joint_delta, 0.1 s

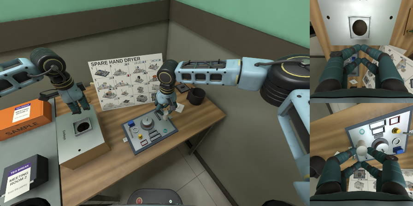R joints 98 19 -110 88 98 -74 -39, 484 -45 979, 0 -1 -100, -25 97 -1, 19, tips 18 -16 131, 19 19 131, -19 6 127, -19 -6 127. L joints 98 70 -98 110 -88 89 70, 442 311 1042, -1 0 -100, 87 50 0, 0, tips 19 5 130, 19 -8 131, -19 -6 130, -19 7 130. Torso joints 768. Base. Camera 130 2 1462, 63 0 -78, 1 -100 0

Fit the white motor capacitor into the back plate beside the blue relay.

R456366511401490505539485t500514495i500479492m500493497r500506497 L500500500500500499500500t500498499i500503499m500503499r500497499 B500500500
